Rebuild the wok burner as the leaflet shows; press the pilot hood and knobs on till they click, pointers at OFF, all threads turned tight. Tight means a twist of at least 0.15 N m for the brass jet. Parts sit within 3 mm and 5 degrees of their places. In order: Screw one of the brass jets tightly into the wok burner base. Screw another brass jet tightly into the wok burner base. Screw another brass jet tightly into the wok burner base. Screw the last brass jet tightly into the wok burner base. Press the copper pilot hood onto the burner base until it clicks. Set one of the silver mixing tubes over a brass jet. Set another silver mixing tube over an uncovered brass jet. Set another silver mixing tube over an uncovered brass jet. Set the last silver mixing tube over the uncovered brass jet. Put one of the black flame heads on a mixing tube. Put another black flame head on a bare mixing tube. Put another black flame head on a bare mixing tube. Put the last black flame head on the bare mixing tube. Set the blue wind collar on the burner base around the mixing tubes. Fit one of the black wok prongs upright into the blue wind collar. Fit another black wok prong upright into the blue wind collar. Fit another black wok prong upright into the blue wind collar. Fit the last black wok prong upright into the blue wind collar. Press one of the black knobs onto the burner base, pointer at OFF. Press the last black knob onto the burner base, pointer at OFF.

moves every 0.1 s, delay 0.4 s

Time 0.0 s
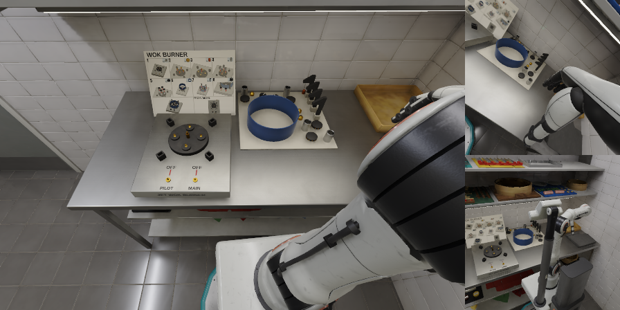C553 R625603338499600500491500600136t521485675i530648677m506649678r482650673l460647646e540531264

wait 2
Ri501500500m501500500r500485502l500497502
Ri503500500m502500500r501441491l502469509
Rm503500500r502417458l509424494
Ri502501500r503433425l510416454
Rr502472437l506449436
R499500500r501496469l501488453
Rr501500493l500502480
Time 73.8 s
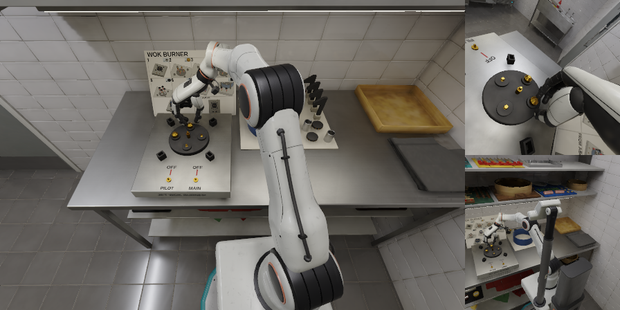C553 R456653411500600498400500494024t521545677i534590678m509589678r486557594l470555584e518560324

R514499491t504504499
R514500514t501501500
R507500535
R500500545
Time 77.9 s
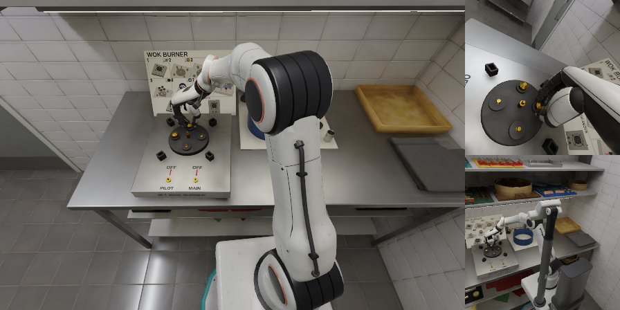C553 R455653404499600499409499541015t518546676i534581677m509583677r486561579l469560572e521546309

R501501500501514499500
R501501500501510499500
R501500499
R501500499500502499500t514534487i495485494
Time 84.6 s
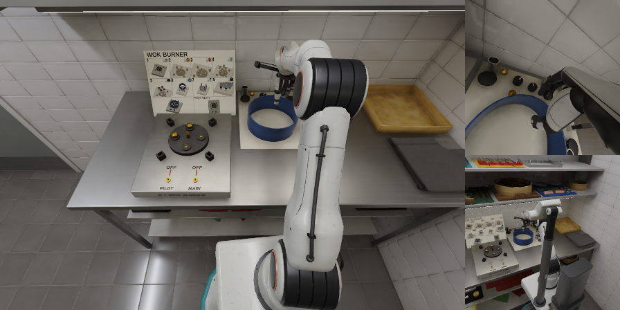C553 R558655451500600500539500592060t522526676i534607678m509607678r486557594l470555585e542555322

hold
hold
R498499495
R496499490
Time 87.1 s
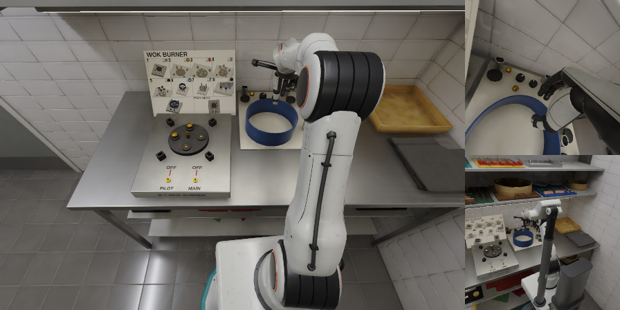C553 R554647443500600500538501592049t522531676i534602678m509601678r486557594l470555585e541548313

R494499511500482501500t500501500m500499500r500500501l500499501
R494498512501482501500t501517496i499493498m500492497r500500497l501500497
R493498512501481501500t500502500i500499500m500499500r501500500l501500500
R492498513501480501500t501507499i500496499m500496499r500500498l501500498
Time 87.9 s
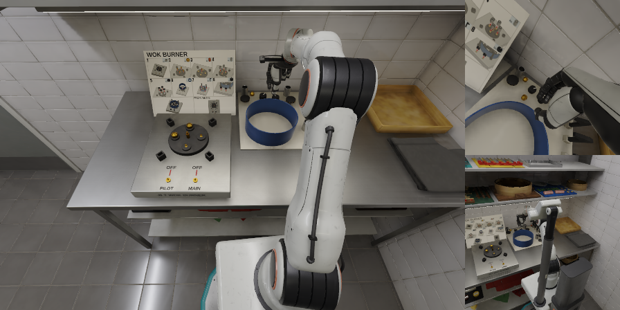C553 R548643452501600499490501600026t522545675i533593677m509592677r486557592l470556583e544553320

R493505514500479501500
R493511512500482502500
R493521510500484502500
R494529508500486501500
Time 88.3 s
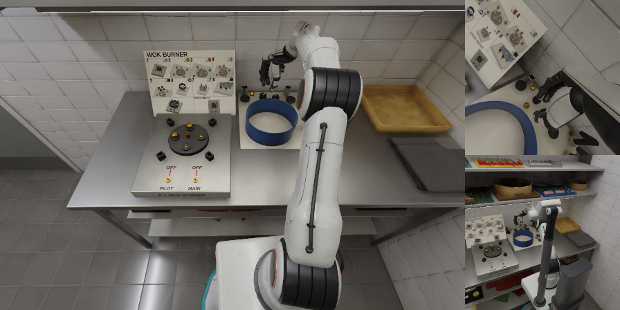C553 R544643459501600499457501590035t521539676i534594678m509595678r486557594l470556585e547563329

R496536506500490501500
R498538503500495501500
R499530500500498501500
R500518499
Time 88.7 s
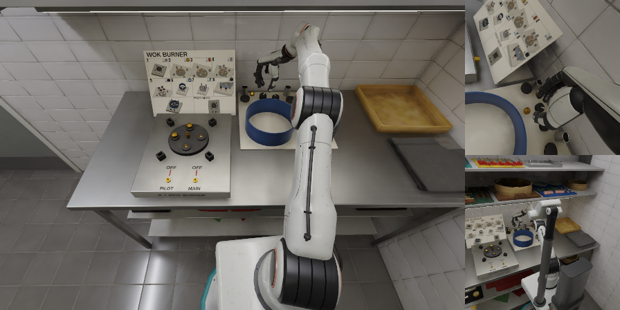C553 R541649465500600499435501576036t521538677i534594678m509595678r486557594l470556585e550580340

R500508499501500500500
hold
hold
hold
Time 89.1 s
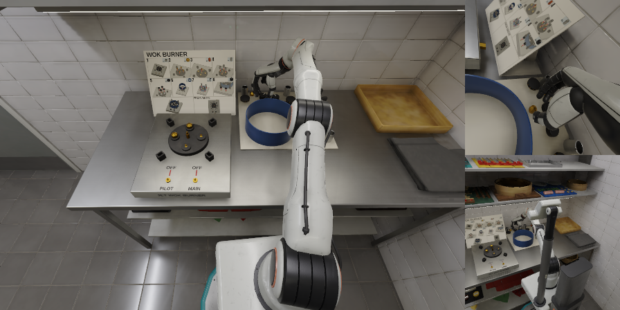C553 R540663466499600499429500570036t521538677i534594678m509595678r486557594l470556585e551593345

R500504499
R500509499
R500513499
R500513499
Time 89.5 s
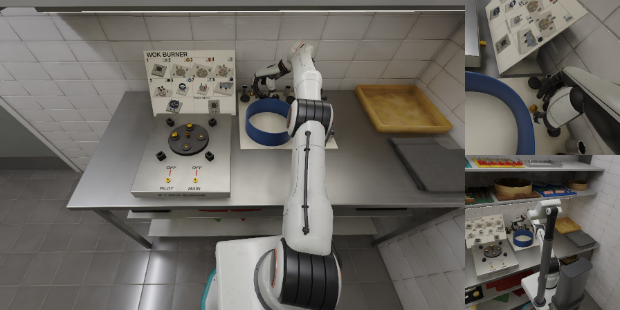C553 R540665466499600499429500570036t521538677i534594678m509595678r486557594l470556585e551593345

R500512499
R500510498
R500506498
hold
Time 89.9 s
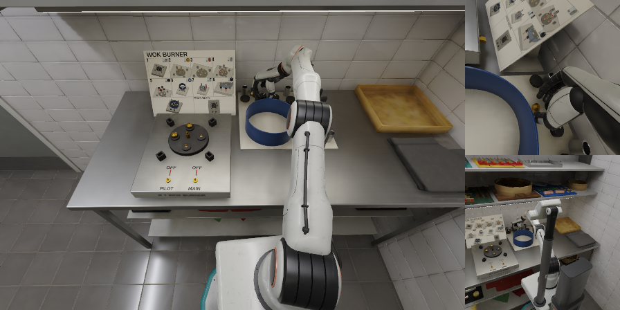C553 R540669466499600499429500570036t521538677i534594678m509595678r486557594l470556585e551594346

hold
Rt500505500i500496500m500495500
hold
Rt500506500i500496500m500495500
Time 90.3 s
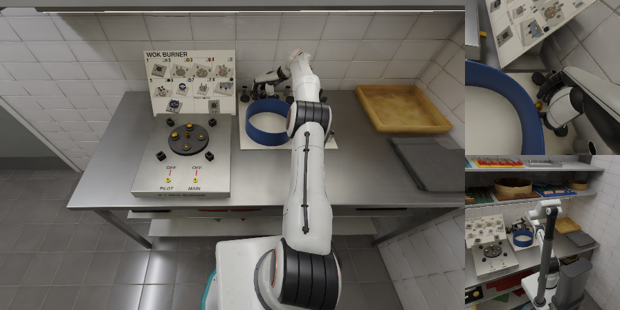C553 R540672466500600499429500570036t521538677i534594678m509595678r486557594l470556585e552595346

Rt500506500i500496500m500495500
Rt500506500i500496500m500495500
Rt500506499i500496500m500495500
Rt500507499i500496500m500495500
Rt500502499i500495500m500495500
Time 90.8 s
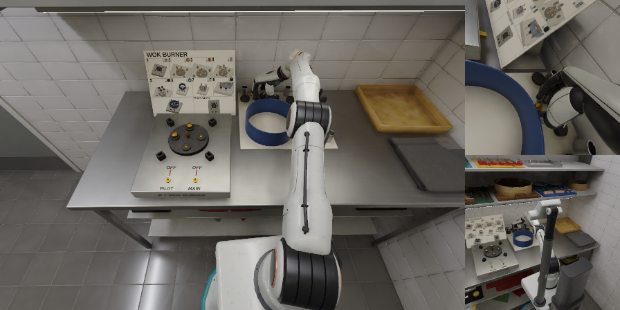C553 R540672466500600499429500570028t521541677i534591678m509590678r486557594l470556585e552595346

Rt501503499i499500500m500499499
Rt501506498i499499499m500499498r500500497l501500497
Rr500500496l501500496
Rm500498500r500500496
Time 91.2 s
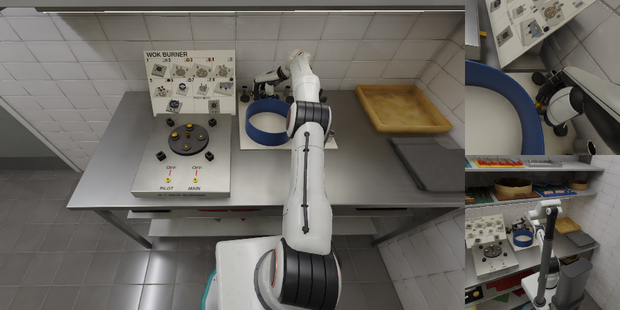C553 R540672466500600499429500570018t521545677i534585678m509584679r486557594l470556585e552595346

Rm500497500r500500496l500500496
hold
Rr500501497l500501497
R499497499
R499489499r499502498
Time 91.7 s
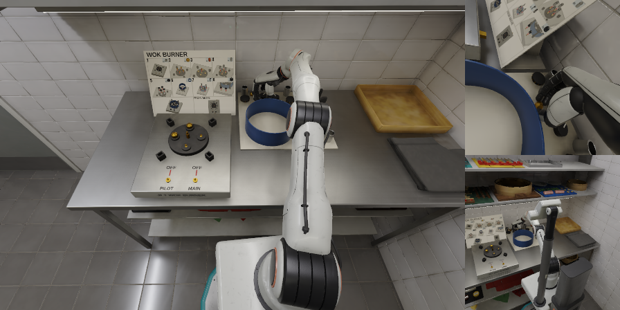C553 R540672466500600499429500570018t521546676i534586678m509584678r486557590l470556581e552595346

R498475498
R497460495500499500500
R492450490500496500500
R484446482500494500500
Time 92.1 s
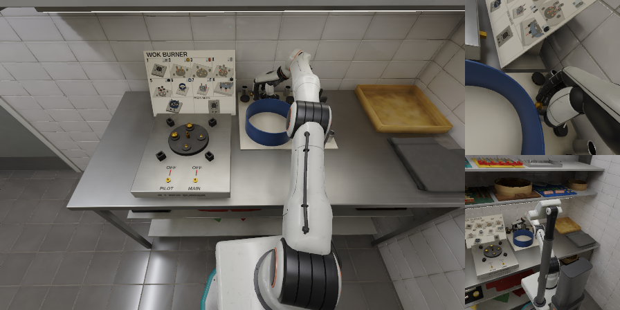C553 R540672466500600499429500570018t521546676i534586678m509584678r486558586l470557578e551595346

R475450473500491500500
R466458463499487500500
R461473457499485500500
R456484453499484500500
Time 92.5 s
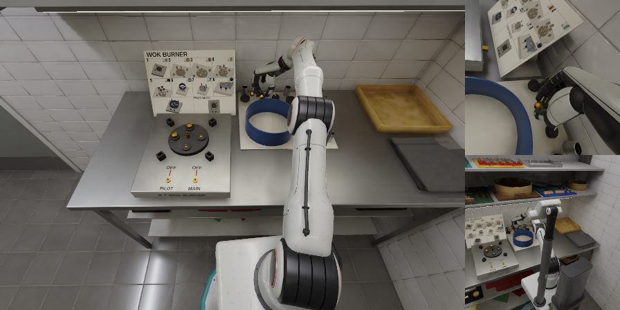C553 R538658465499600500427500569018t521546676i534586678m509584678r486559585l469557577e551588344

R455492452498483500500
R453496450498482500500
R454499450498482501500
R453499450498482501500
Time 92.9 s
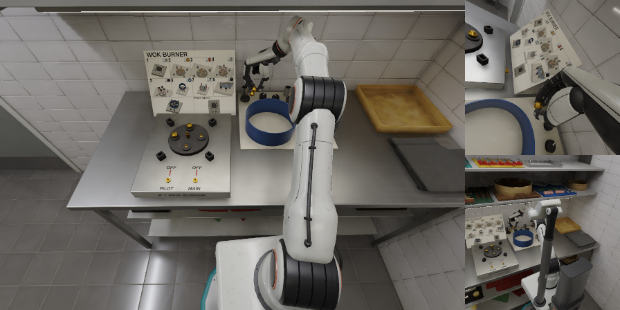C553 R525640451500600501416499555018t521546676i534586678m509584678r486559585l469557577e545568334

R454498450498483500500
R454498451498483500500t499505499m500497498
R455499451498483501500
R455499451498482501500
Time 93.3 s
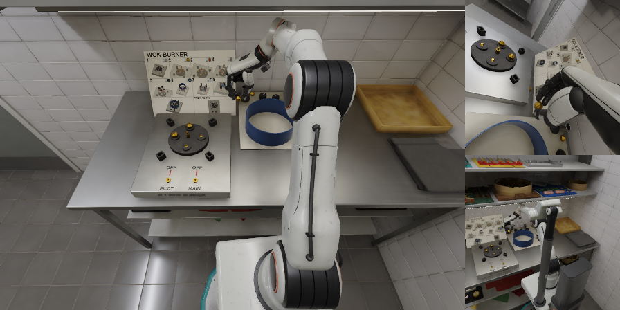C553 R506638430500600501405500532018t521546676i534586678m509584678r486559585l469557577e538555322

R455498451498482500500
R454498450498482500500
R454499450499483501500
R455499451499483501500
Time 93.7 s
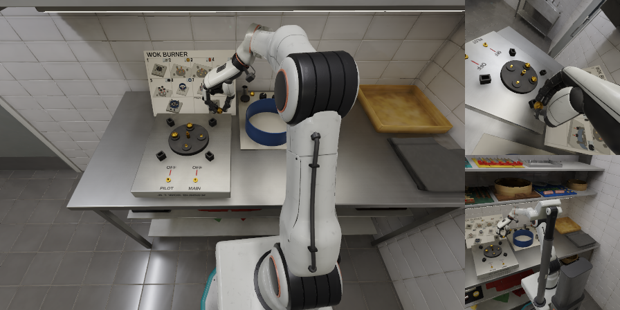C553 R485638409500600501400500507018t521546676i534586678m509584678r486559585l469557577e531547313

R463507460498486501500
R478521476498491501500
R492529489
R498523496499499501500
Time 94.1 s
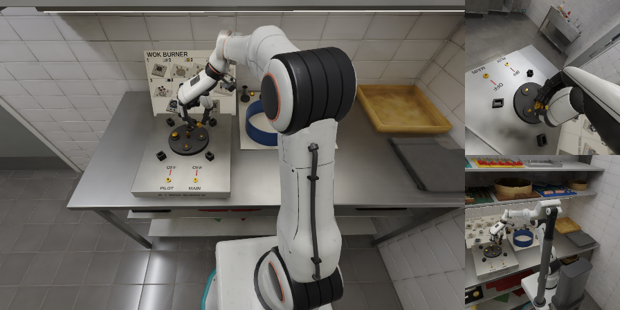C553 R466638388501600501402501481018t521546676i534586678m509584678r486559585l469557577e525543305

R501513498
hold
hold
hold
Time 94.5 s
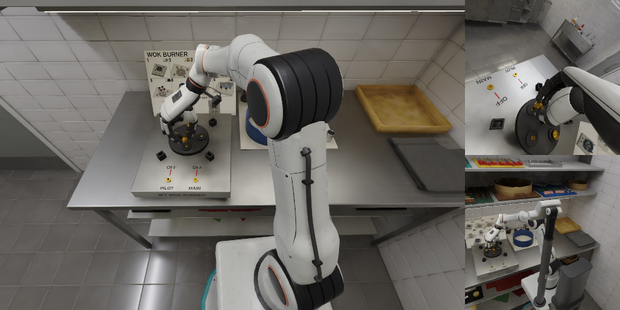C553 R455645377501600500406500467018t521546676i534586678m509584678r486559585l469557577e521543304

R501499500
R501500500
R502501500
R502502500501500499500
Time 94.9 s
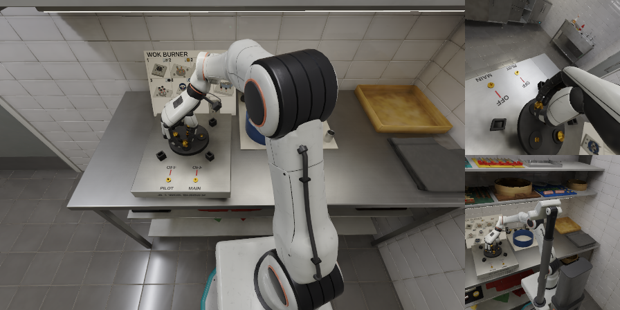C553 R455649377500600499406500467018t521546676i534586678m509584678r486559585l469557577e520544305

R502503500
R501503499
R501503499
R501502499
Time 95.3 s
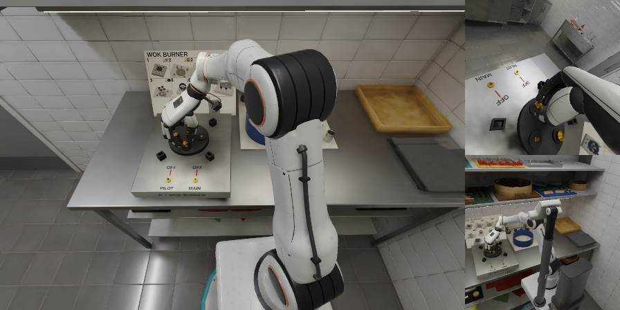C553 R455649377500600499406500467018t521546676i534586678m509584678r486559585l469557577e520544306

hold
hold
Rt501504500m500498500
Rt500501500i500499500m500499500
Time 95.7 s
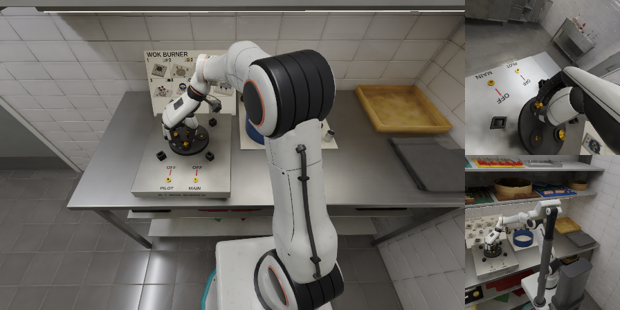C553 R455651377501600500406501467018t521546676i534586678m509584678r486559585l469557577e520545306

Rt500499500i500501500m500501500
Ri500502500
Rt500499500m500502500
Rm500501500
R501500497
R501500489499500501500
R502501481
R506500479t500500499
R511499484t500501499m500501500r500500501l500500501
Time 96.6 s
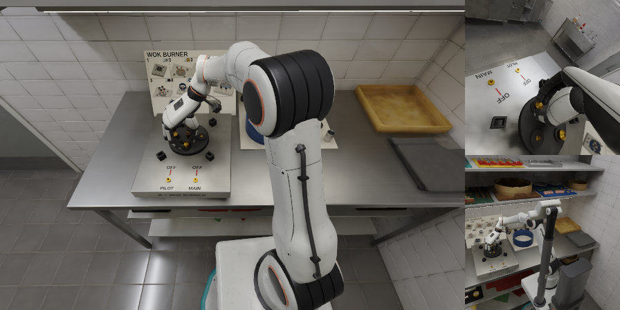C553 R455651377501600500406501467022t521544677i534588678m509586678r486559585l469557577e520545306

R512499498m500502500r500500503l500500502
R509499515
R498499533t501500500i500501500r500500503l500500502
R488500543500500500500r500500503l501500502
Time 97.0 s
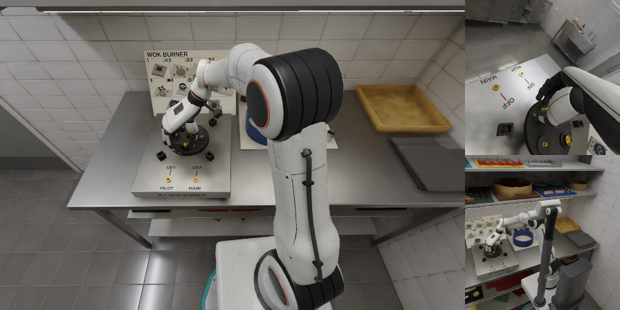C553 R456652371500600499406500467022t521543677i534588678m509586678r486559585l469557577e521542302

R481501530m499492497r500500503l501500502
R480500508i498493499r500500503l501500502
R492499479r500499502l500499502
R508498460i500499500m500501500r500499502
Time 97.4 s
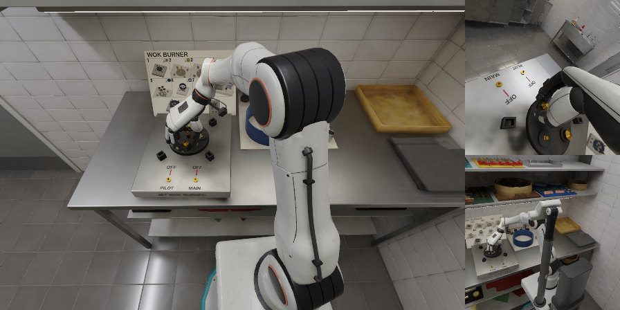C553 R458652376500600499406499467027t521544676i534588678m510596680r486559588l469557580e521544306

R519498460l501499502
R520499469t506507500i500501500
R516499495
R510499517t500501500r500500501
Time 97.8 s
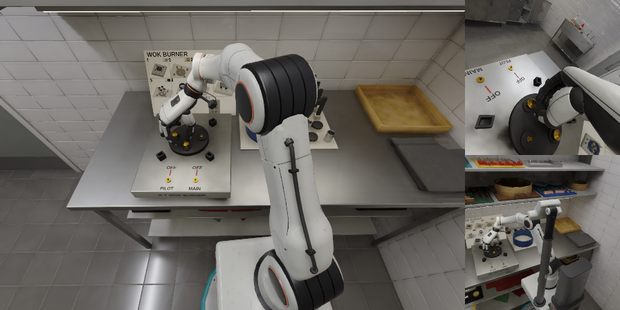C553 R451653380501600498406500467023t521544676i533588678m509588677r486558592l469556582e518548309

R498500535
R487500543
R481501531m499492498
R480500508i499493499
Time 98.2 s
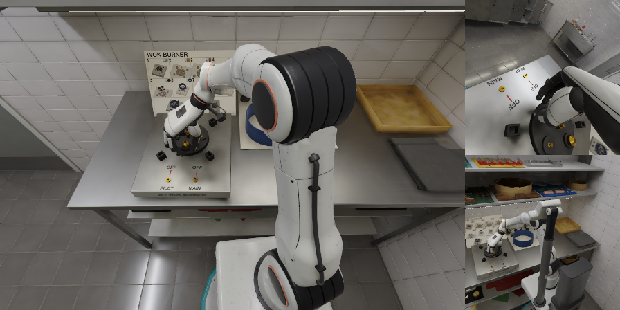C553 R458652370499600500406500467023t522544677i533589678m509589678r486558593l470555584e523541301

R492499478i500497499
R508498459
R519498460i500501500m500501500
R520499470t508507499
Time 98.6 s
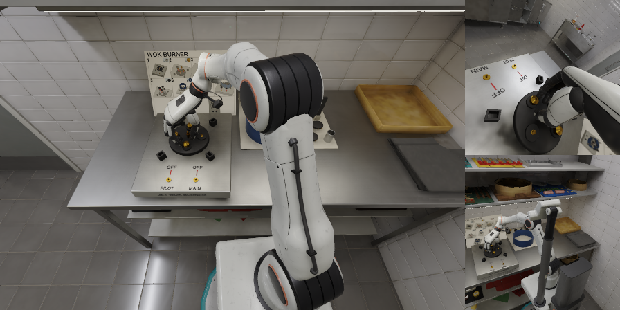C553 R454652383500600498406499467024t521544677i534591679m509589678r486558594l470555584e519549312

R516499495
R510499517t500501500
R498500535
R487500543m499497500
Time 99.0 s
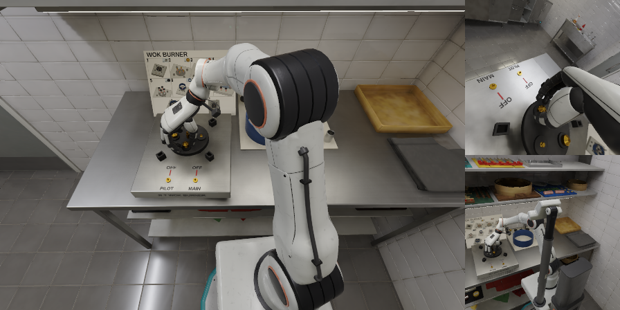C553 R455652371500600499406500467026t519541677i534588678m509588678r486558594l470555584e521543303

R481501531m499492498
R480500508i499493498
R492499478
R508498459i500499500
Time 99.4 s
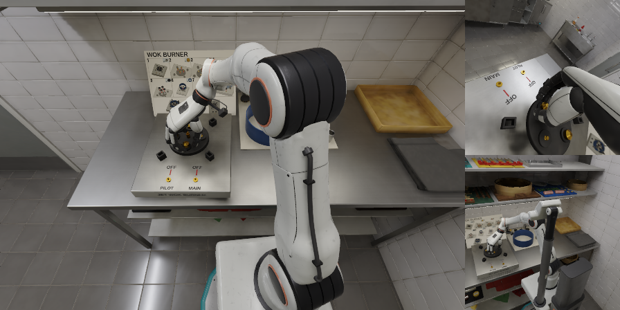C553 R458652376499600499406499467027t522545677i534589678m510596680r486558594l470555584e521544306

R519497460m500501500
R520499469t508507499
R516500495
R510500518t501501500
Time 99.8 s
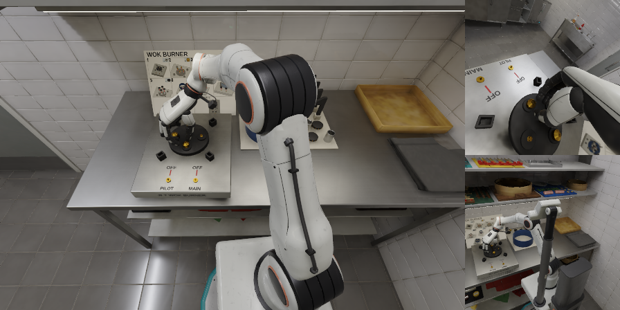C553 R451653380501600498406500467023t521544677i534588678m509588678r486558594l470555584e518548310

R498500535t499500500
R487500543
R481500530m499492498
R480500508
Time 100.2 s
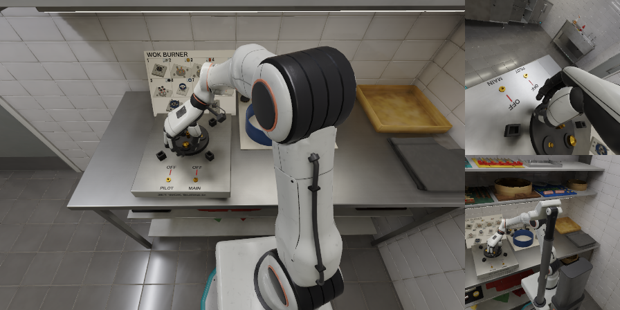C553 R458652370500600500406500467023t522545676i534588678m509589678r486558594l470555584e522541301

R492499478m500499500
R508498460t500499500
R519497460
R521499470t508506500
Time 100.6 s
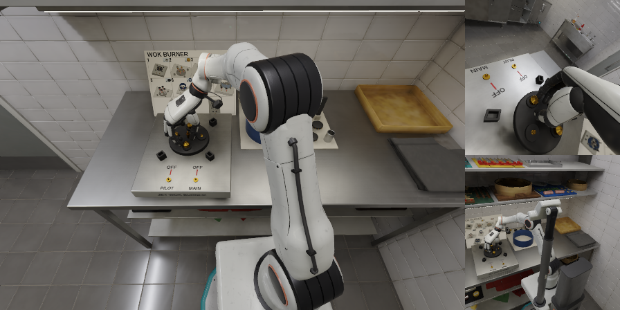C553 R454653383500600498406499467024t521545676i534590678m509589678r486558594l470555584e518549312

R516499494t504505499
R509500517t501501500
R498500535
R488500543
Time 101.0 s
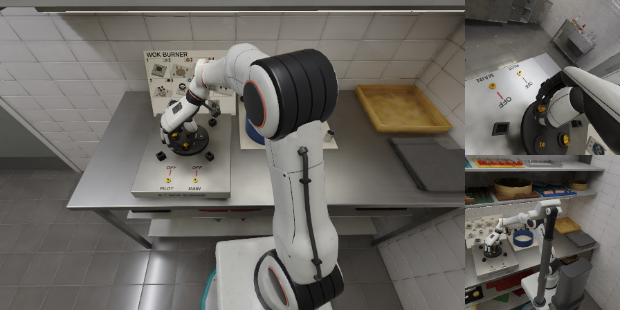C553 R455653372500600499406500467027t519540677i534588678m509588678r486558594l470555584e521543303

R481501530t499500500
R480500508
R492498479
R508498460
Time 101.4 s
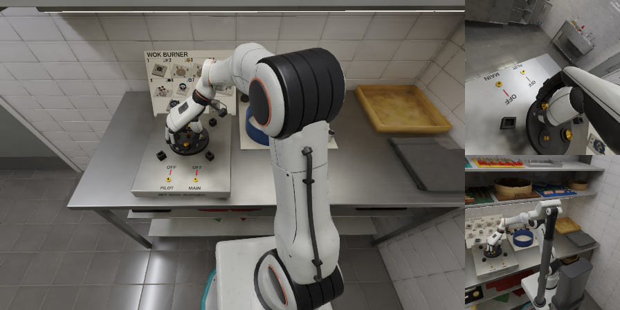C553 R458652376499600499406499467026t522544677i534588678m510595680r486558594l470555584e521544306

R519498460
R521499469t508506499
R516499495t504505499
R509499517t501501500
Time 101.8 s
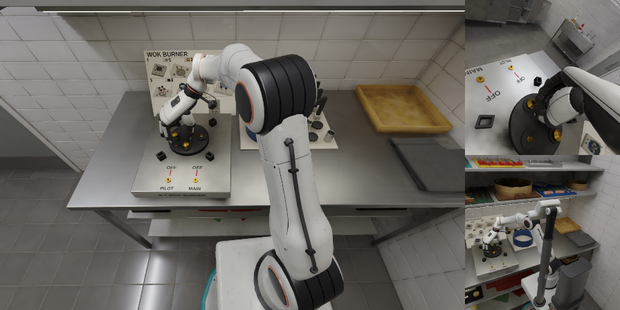C553 R451653380501600498406500467023t521544677i534588678m509588678r486558594l470555584e518548310

R498500535t499500500
R488500543
R481501531
R480500509
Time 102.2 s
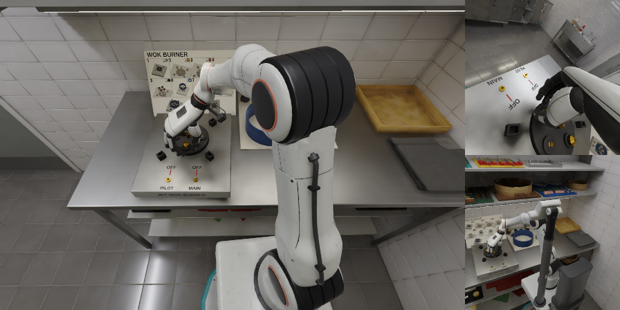C553 R458653370499600500406500467023t522544676i534588678m509588678r486558594l470555584e522541301

R493499484
R509498471
R514497481
R508498495t504502500
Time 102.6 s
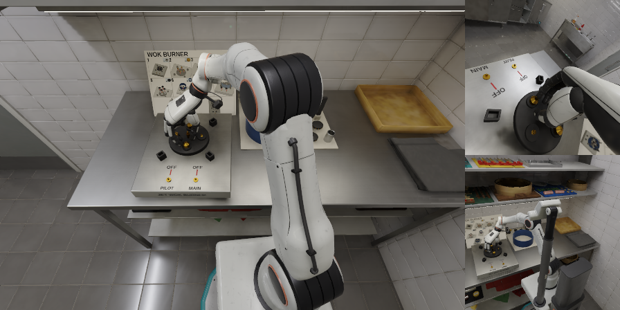C553 R454653383500600498406499467024t521544676i534590678m509589678r486558594l470555584e518549312

R503500502
Rt502503500
hold
hold
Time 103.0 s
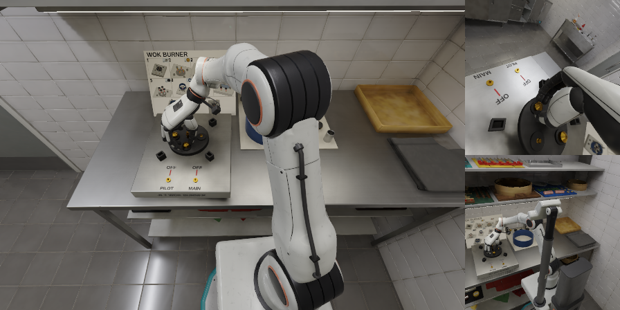C553 R454653377500600500406500467026t519541677i534588678m509588678r486558594l470555584e520545307

R501498488
R502498479
R506498476
R511499483t500502499
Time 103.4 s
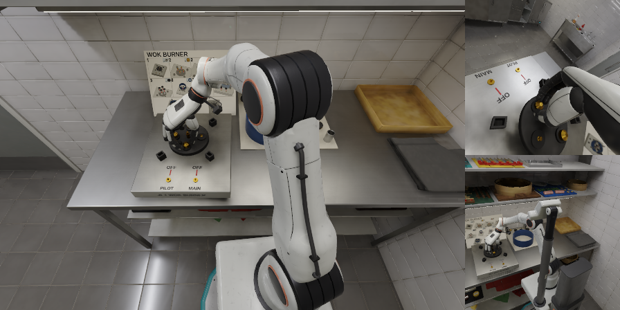C553 R455653377500600499406500467023t522544677i534588678m509588678r486558594l470555584e520545307

R512499499t499500500
R509499516t499499500
R498499532
R488500541
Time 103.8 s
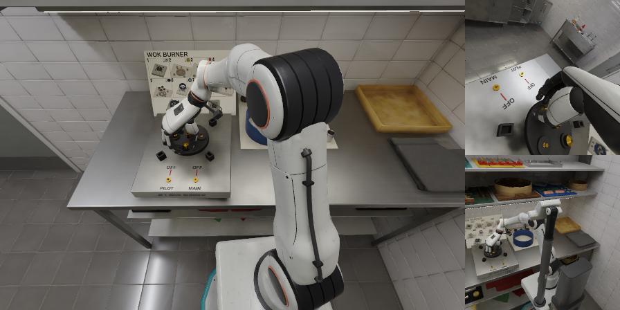C553 R456653371500600499406500467022t522545677i534588678m509588678r486558594l470555584e521542302

R481501531
R480500509
R492499478
R508498459
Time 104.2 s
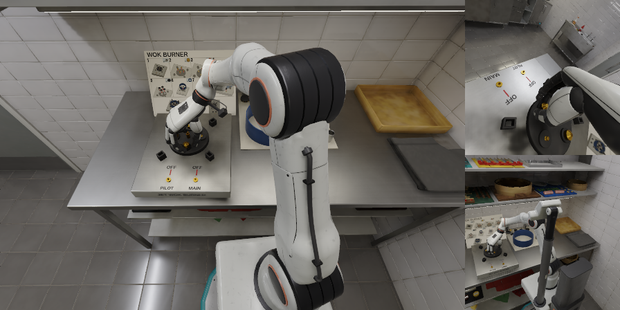C553 R458652376499600499406499467026t522545677i534588678m510595680r486558594l470555584e521544306

R519497460
R520499469t509508499
R516499494
R510500517t500501500
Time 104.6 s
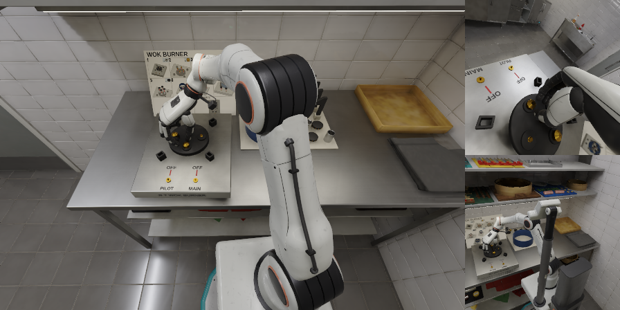C553 R451653379501600498406500467023t520544677i534588678m509588678r486558594l470555584e518547309

R498500536
R487500543m500499500
R481500530m499493498
R480500508
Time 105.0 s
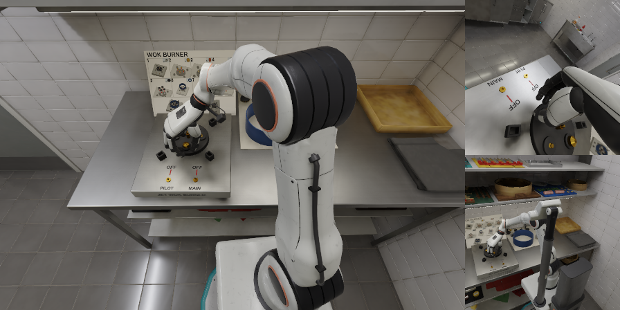C553 R458652369499600500406500467022t522545676i534588678m509588678r486558594l470555584e523541301

R492499478
R508498459
R520497459t501500500
R521499469t509507499
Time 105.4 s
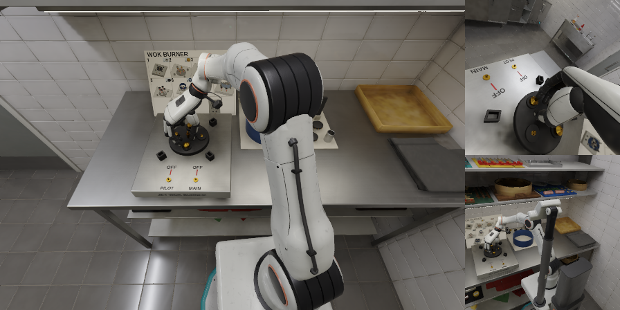C553 R454653383500600498406499467024t521545677i534590678m509589678r486558594l470555584e518549312

R516500495
R509500517t501501500
R498500535t499500500
R487499543m500499499
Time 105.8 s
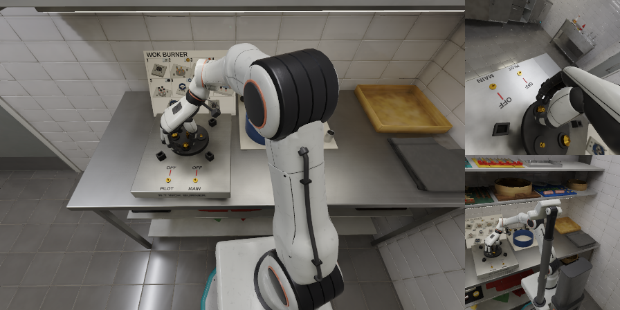C553 R455652371500600499406500467026t519541677i534588678m509588678r486558594l470555584e521542302

R481500531m499493497
R480500508m500498499
R492499478
R508498459m500500501
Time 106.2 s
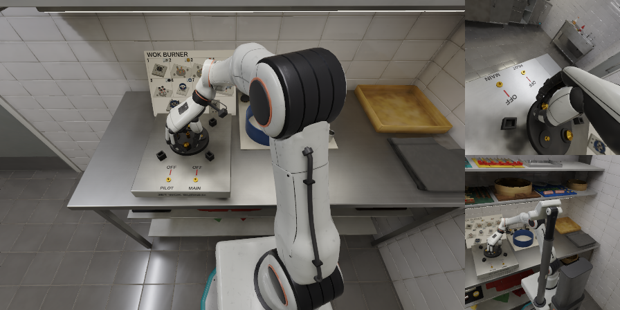C553 R458652376499600499406499467026t522544677i534588678m510595680r486558594l470555584e521544306

R519498460
R520500469t510506500
R516500494t504505500
R510499517t501501500
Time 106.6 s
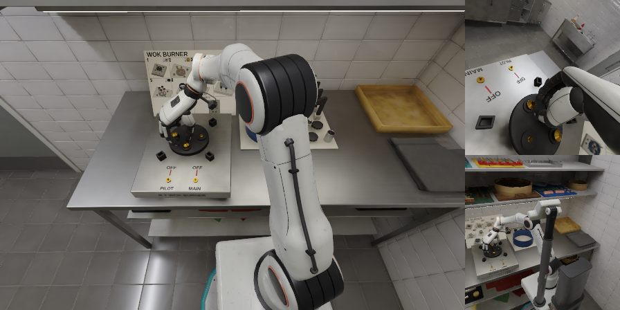C553 R451653379501600498406500467023t520544676i534588678m509588677r486558594l470555584e518547309

R498499535
R487500542t499499500
R481501530m499492497
R480500509m500498499
